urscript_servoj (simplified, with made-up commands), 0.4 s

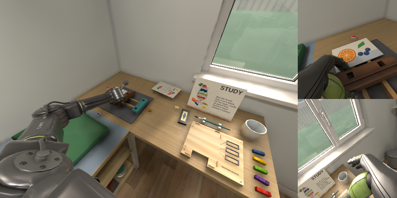R joints 68 90 -23 142 -107 83 -52, 392 -300 462, 67 51 -54, 57 -82 -5, 96, tips 15 -12 123, 21 106 124, 4 106 125, -13 107 122, -28 104 102. L joints 42 61 -55 81 26 -71 123, 541 532 52, 41 -2 -91, -5 -100 0, 52, tips 14 -14 124, 24 -81 125, 7 -80 125, -10 -40 62, -21 -39 56. Torso joints 450. Base. Head 29 41. Camera 96 41 627, 66 36 -66, 48 -88 0
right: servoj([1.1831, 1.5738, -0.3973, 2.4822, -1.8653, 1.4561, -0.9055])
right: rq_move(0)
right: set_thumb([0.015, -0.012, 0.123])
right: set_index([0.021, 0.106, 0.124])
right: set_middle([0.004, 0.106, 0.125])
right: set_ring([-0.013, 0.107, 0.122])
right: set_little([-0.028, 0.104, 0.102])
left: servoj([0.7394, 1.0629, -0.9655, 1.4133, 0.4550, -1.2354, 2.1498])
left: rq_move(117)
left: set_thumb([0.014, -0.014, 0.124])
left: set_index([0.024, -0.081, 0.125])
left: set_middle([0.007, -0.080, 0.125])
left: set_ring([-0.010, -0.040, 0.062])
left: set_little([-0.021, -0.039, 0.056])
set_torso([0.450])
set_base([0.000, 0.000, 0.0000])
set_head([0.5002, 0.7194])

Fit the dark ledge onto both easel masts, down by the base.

left: servoj([0.7640, 1.0832, -0.9440, 1.4538, 0.4792, -1.2905, 2.1270])
left: rq_move(157)
left: set_thumb([0.018, -0.053, 0.113])
left: set_index([0.022, -0.059, 0.121])
left: set_middle([0.006, -0.059, 0.119])
left: set_ring([-0.010, -0.040, 0.058])
left: set_little([-0.021, -0.040, 0.053])
set_base([0.000, 0.000, 0.0002])
